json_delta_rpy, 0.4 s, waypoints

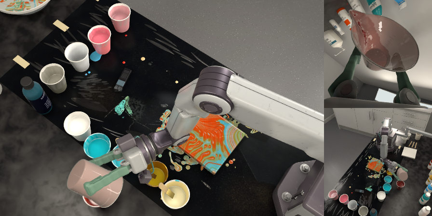R 464 323 205, 41 91 2, -67 29 68, 75. Camera 219 381 954, 26 -34 -90, -80 -61 0

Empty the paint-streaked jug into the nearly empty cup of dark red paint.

{"arm": {"position": {"x": 0.0, "y": 0.0, "z": 0.1}, "grip": 0.73}}
